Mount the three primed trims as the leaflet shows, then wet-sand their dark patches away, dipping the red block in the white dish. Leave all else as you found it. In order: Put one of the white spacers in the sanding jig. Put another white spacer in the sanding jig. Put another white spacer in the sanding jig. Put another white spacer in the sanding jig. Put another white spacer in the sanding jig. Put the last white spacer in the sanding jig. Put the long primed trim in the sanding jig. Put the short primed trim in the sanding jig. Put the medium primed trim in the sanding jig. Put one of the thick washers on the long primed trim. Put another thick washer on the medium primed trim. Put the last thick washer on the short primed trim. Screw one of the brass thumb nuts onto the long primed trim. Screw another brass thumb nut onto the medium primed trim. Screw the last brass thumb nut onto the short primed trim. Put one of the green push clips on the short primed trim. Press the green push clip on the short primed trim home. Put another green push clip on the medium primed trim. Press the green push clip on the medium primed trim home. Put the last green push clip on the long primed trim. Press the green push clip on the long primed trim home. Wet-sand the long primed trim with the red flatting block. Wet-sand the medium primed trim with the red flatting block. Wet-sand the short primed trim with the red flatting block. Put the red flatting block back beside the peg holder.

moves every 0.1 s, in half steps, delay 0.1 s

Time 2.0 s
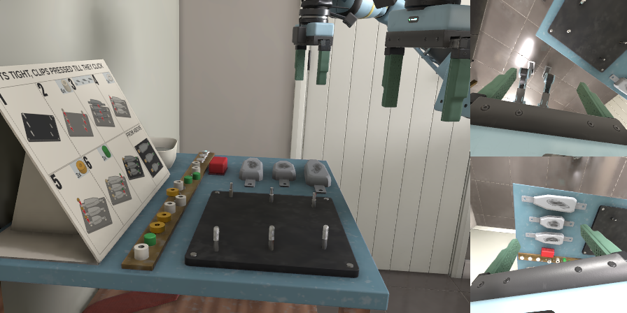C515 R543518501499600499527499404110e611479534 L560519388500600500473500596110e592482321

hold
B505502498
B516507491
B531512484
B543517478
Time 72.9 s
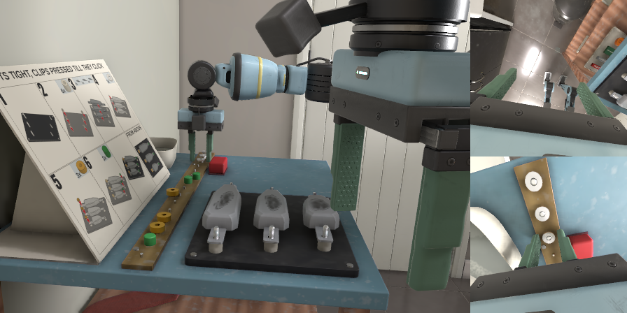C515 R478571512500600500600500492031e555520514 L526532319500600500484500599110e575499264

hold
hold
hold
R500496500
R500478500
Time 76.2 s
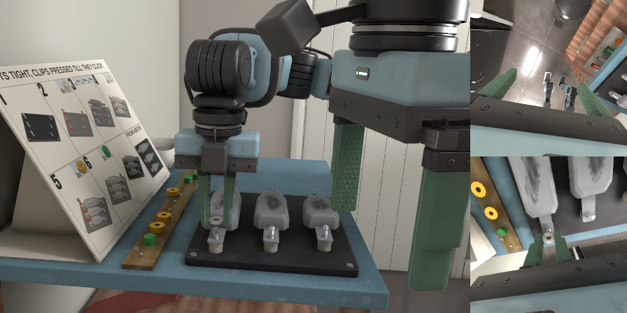C515 R494560389500600500600500492021e526512460 L526532319500600500484500599110e575499264

hold
R500508500
R500514500
R501516502
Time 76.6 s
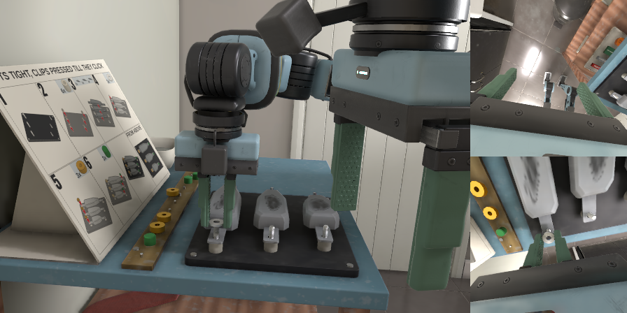C515 R494562389500600500600500492021e526512460 L526532319500600500484500599110e575499264

R498516501
R498516501
R500516500
R500512500
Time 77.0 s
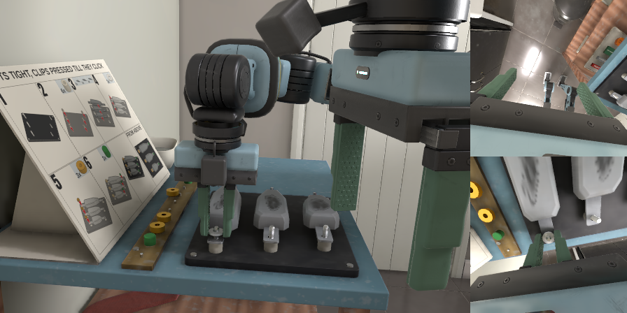C515 R494565390500600500600500492021e525514460 L526532319500600500484500599110e575499264

R500506500500500500510
hold
hold
hold
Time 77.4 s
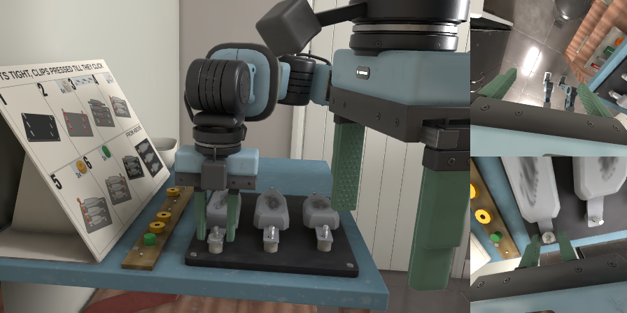C515 R494566389500600500600500492031e525515460 L526532319500600500484500599110e575499264

R500496500
R500476500
R498456508
R495460547e510474539
R491474586
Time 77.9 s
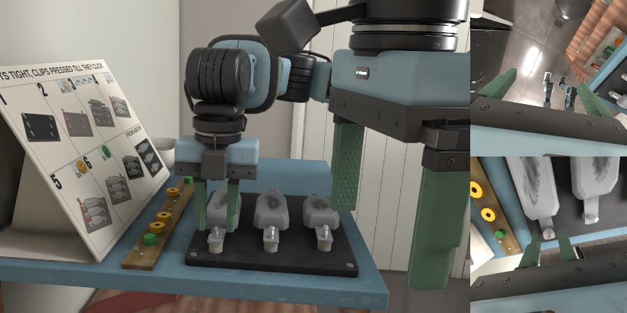C515 R494560391500600500600500492031e526511463 L526532319500600500484500599110e575499264

R488488607
R487496610
R489500609500500500500
R488500607e534500579
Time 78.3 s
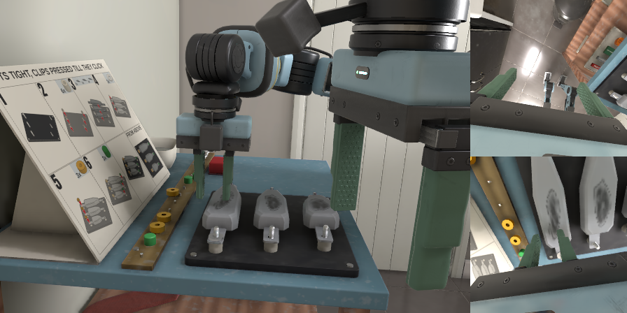C515 R491558412500600500600500492031e530512478 L526532319500600500484500599110e575499264

R486500608
R489500609
R489498609
R488500607e539502554
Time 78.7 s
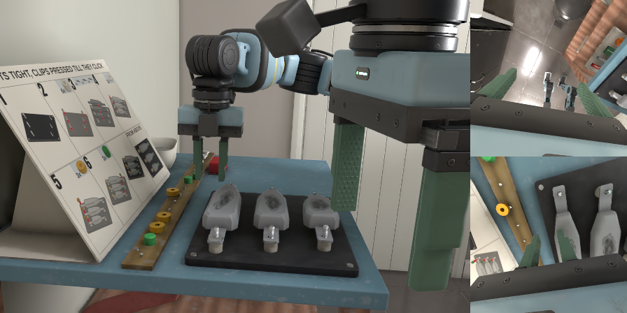C515 R489558438499600500600501492031e541514498 L526532319500600500484500599110e575500264

R486500608
R486500608
R489502609
R488500607
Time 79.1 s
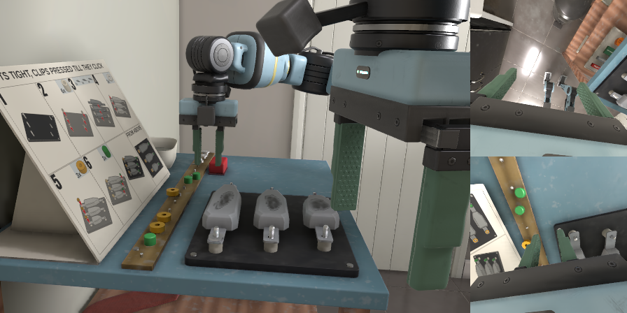C515 R486558459500600500600500492031e547514506 L526532319500600500484500599110e575499264

R488500607e533500531
R487500610e528498524
R487500610e523500520
R488502607
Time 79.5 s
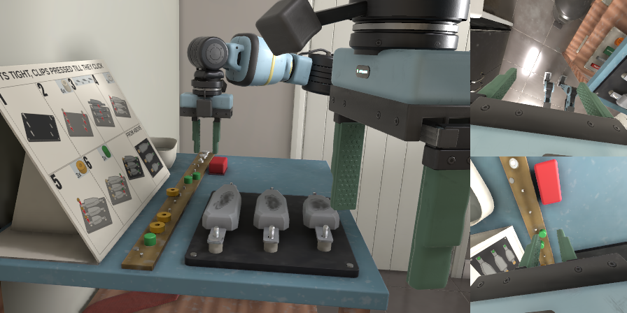C515 R483558483499600499600501492031e554515512 L526532319500600500484500599110e575499264

R488500607
R488502607
R489506604
R488512597
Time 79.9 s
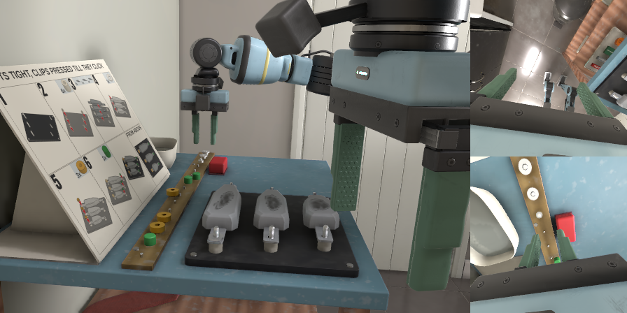C515 R481558507500600499600500492031e557516515 L526532319500600500484500599110e575499264

R490522564
R495528532
R497518509
hold
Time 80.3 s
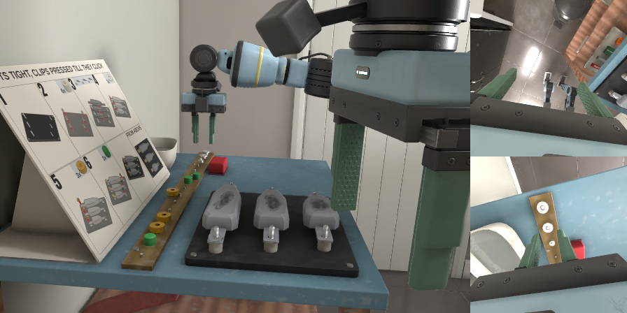C515 R479562522500600499600500492031e555518514 L526532319500600500484500599110e575499264

R499500498
hold
R500504500
R502518499
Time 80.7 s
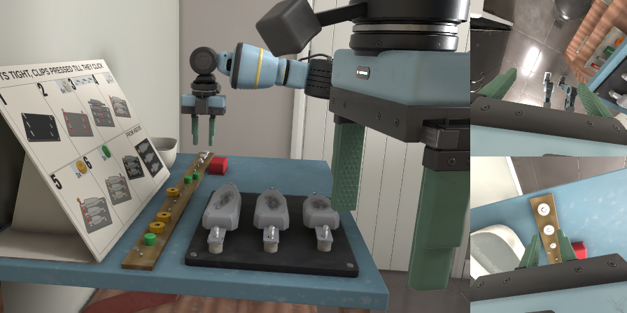C515 R479563522499600499600501492031e555518513 L526532319500600500484500599110e575499264

R502534499e505506504
R500538500e499504503
R500530500
R500516500
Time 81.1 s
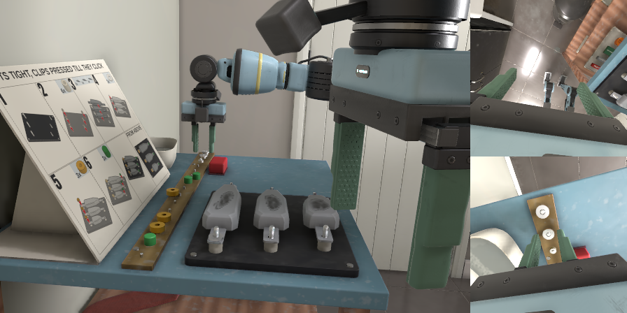C515 R479569522499600500600501492031e556519514 L526532319500600500484500599110e575498264

hold
hold
R500500500500500500469
hold
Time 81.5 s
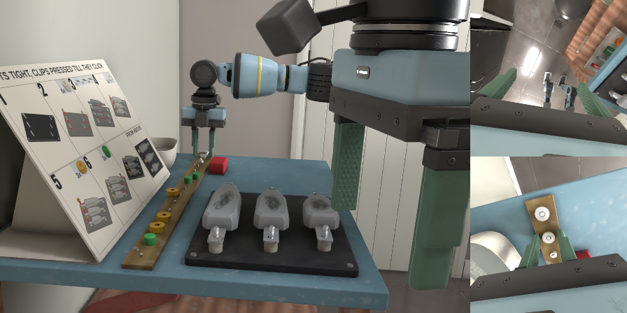C515 R479571522499600500600501492030e556520514 L526532319500600500484500599110e575499264

hold
hold
R500496500
R500478500
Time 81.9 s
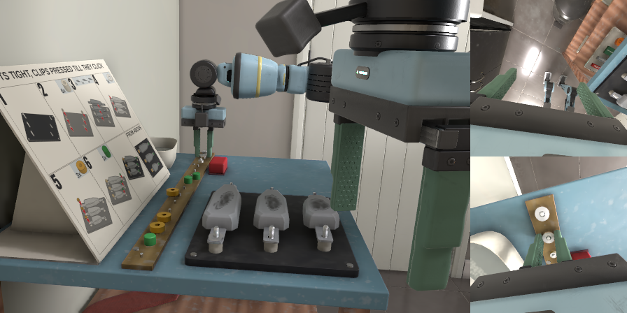C515 R479571522499600500600501492021e556520514 L526532319500600500484500599110e575499264

R501458494
R507444471
R515442444
R521460421
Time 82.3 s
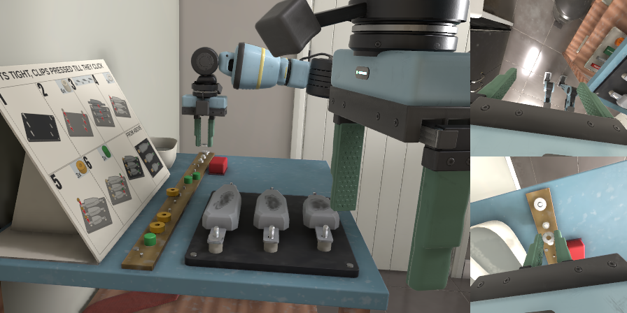C515 R481560516499600500600501492021e558517515 L526532319500600500484500599110e575499264

R525484406
R526498400
R528502399e502496503
R527502397e496494498
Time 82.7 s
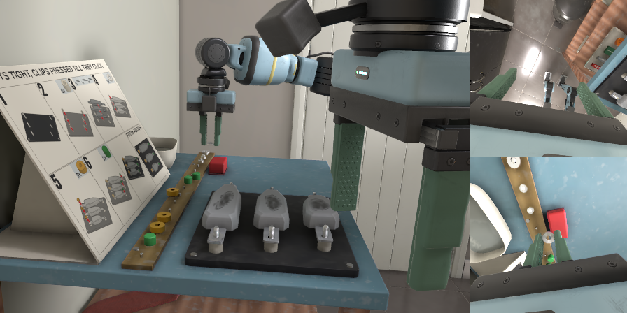C515 R486558495499600500600501492021e560516517 L526532319500600500484500599110e575499264

R525500398e488494493
R526502400
R528500399
R528500399
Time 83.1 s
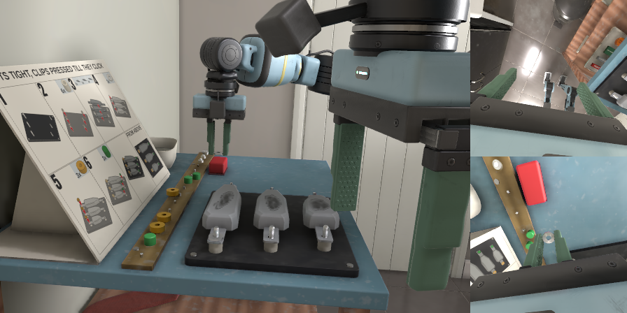C515 R492558476499600500600501492021e558516515 L526532319500600500484500599110e575499264

R525500398
R526502400e467488472
R526500400
R526498400
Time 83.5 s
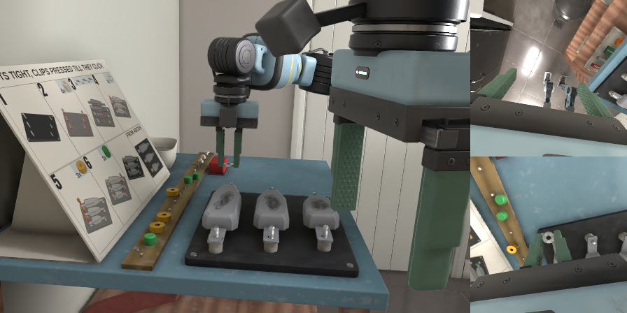C515 R498558453499600500600501492021e552515510 L526532319500600500484500599110e575499264

R526500400
R526502400e456488450
R526500400e459484443
R526500400
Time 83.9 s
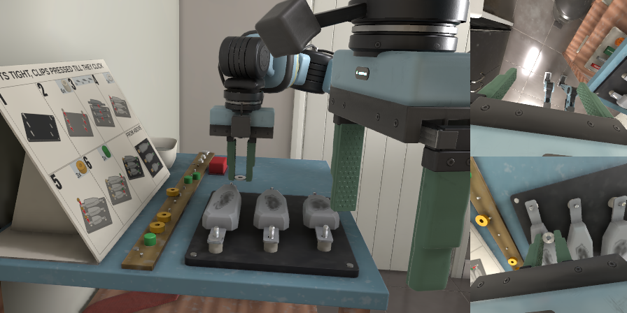C515 R504558428499600501600501492021e540512496 L526532319500600500484500599110e575499264

R526500400
R526500400
R526500400e465488423
R526502403e469490419
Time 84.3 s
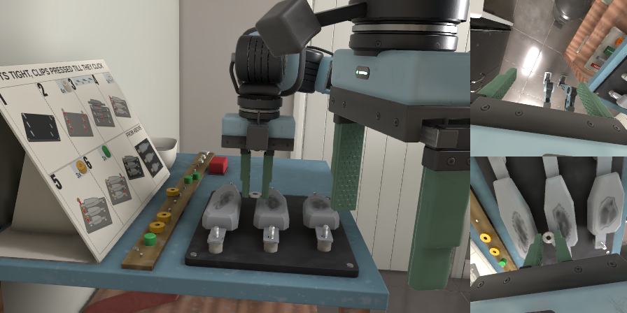C515 R509558409500600500600500492021e533511485 L526532319500600500484500599110e575499264

R523504412e476494429
R516510438
R510514464
R504512485
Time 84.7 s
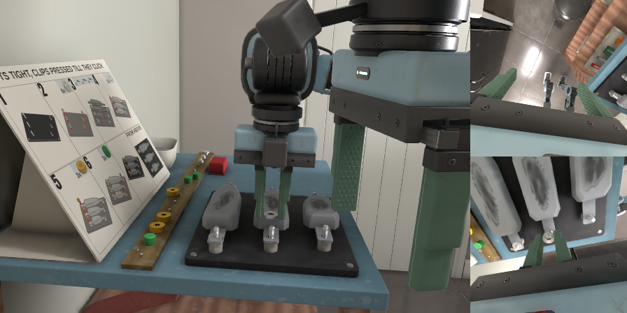C515 R514559393500600500600500492021e528509469 L526532319500600500484500599110e575499264

hold
hold
hold
R498506501
R498514501
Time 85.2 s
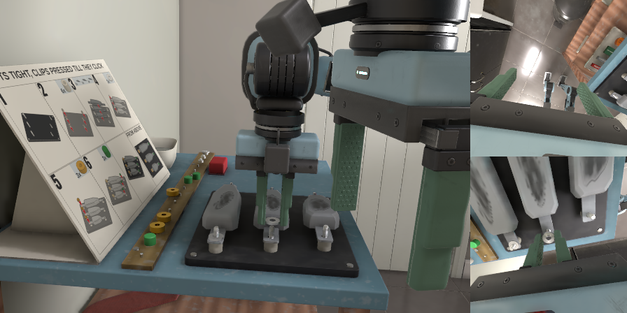C515 R514561391500600500600500492021e527510468 L526532319500600500484500599110e575499264

R500518500
R500516500
R500516500
R501516502
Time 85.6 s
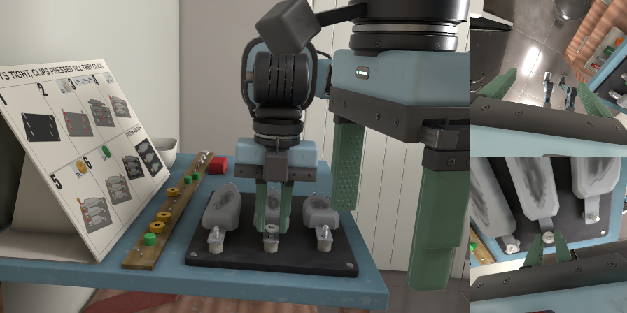C515 R514564391500600500600500492021e527512468 L526532319500600500484500599110e575499264

R500512500
R500504500500500500510
hold
hold
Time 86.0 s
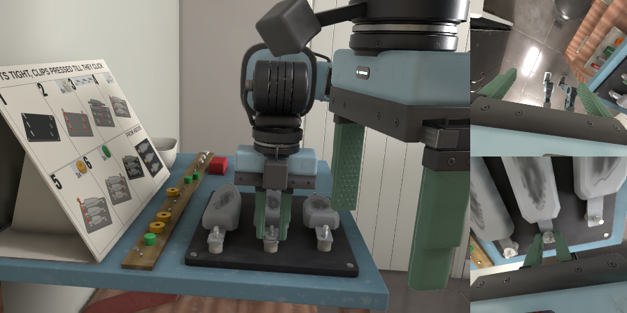C515 R514566392500600500600500492028e527513468 L526532319500600500484500599110e575499264

hold
R500496500
R500478500
R498458508
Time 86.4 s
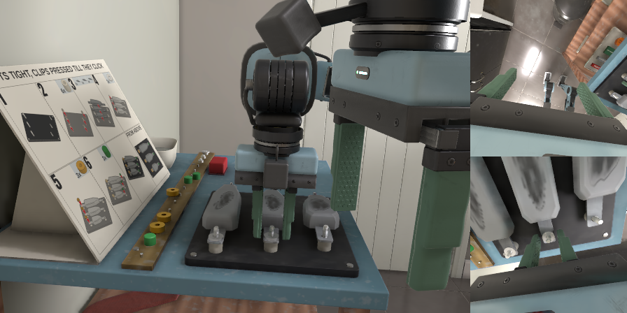C515 R514564392500600500600500492031e527512468 L526532319500600500484500599110e575499264

R489460544e514478542
R480474584e525486572
R476488603e531498588
R474496607
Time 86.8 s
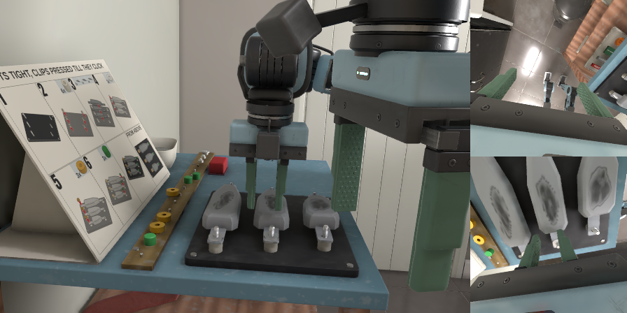C515 R510558407499600500600501492031e532510481 L526532319500600500484500599110e575499264

R474502607
R475500606
R475500606
R474500604e545506563
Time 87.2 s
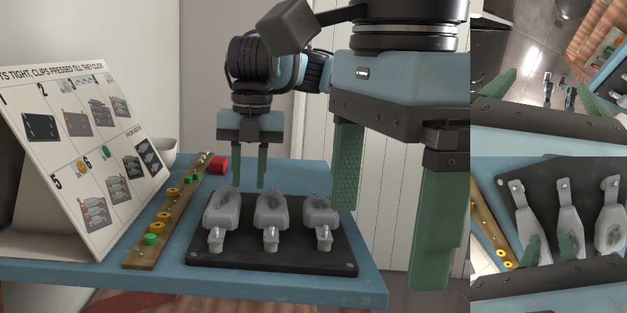C515 R505558431500600500600500492031e541513498 L526532319500600500484500599110e575499264

R474500604e548504557
R475500606e546506553
R474500607e545508545
R474500607e540508538
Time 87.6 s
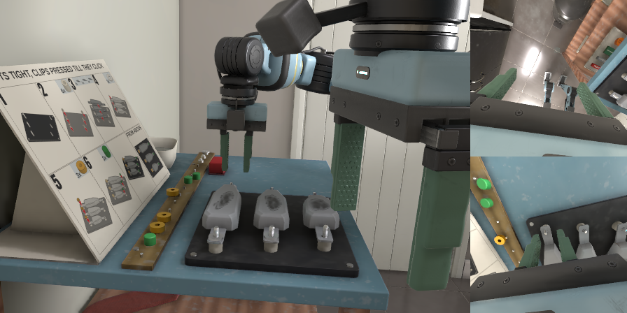C515 R500558451500600500600500492031e549514508 L526533319500600500484500599110e575499264

R474498604e538506535
R474500604
R474500604
R475500606
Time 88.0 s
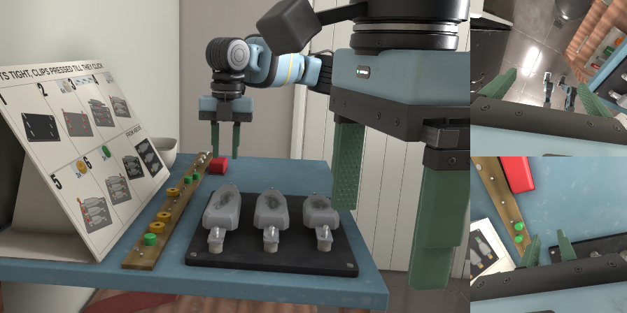C515 R494558474500600500600500492031e558516515 L526532319500600500484500599110e575499264

R475500606
R474500604
R472500606e503498505
R472500606e499494498
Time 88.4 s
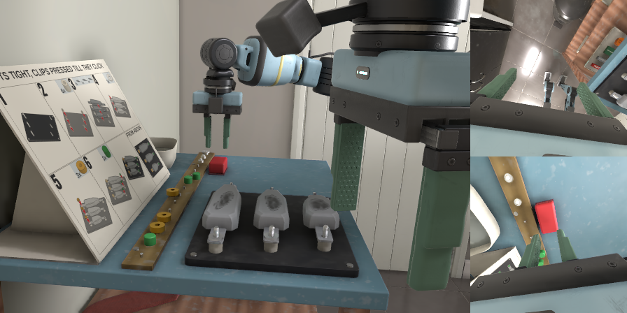C515 R488558498500600499600500492031e562517518 L526532319500600500484500599110e575499264

R474498604e491494494
R474500604e482496488
R474506600e473496482
R477512591
